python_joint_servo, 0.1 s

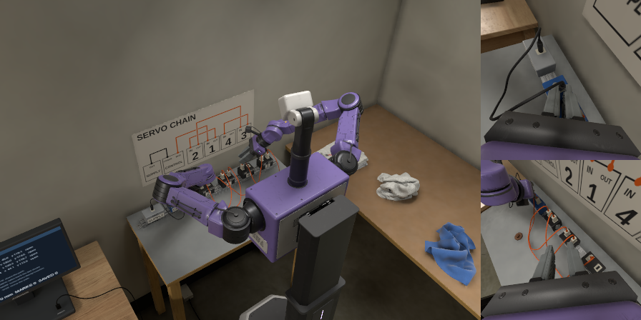R joints 122 52 45 119 94 25 -8, 510 -100 199, 36 58 -73, 85 -53 -1, 26. L joints 95 26 56 93 24 100 100, 578 224 83, 42 55 -72, 79 -61 0, 11. Torso joints 790. Base. Camera -698 775 1550, 60 -43 -67, -58 -81 0
right.servo_j([2.127, 0.908, 0.783, 2.078, 1.640, 0.437, -0.143])
right.gripper.move(0.026)
left.servo_j([1.656, 0.457, 0.969, 1.620, 0.426, 1.740, 1.742])
left.gripper.move(0.011)
torso.move(0.790)
base.move(0.000, 0.000, 0.000)

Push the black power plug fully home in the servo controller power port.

right.servo_j([2.126, 0.908, 0.782, 2.078, 1.639, 0.435, -0.142])
left.servo_j([1.646, 0.447, 0.963, 1.610, 0.415, 1.740, 1.752])
left.gripper.move(0.000)
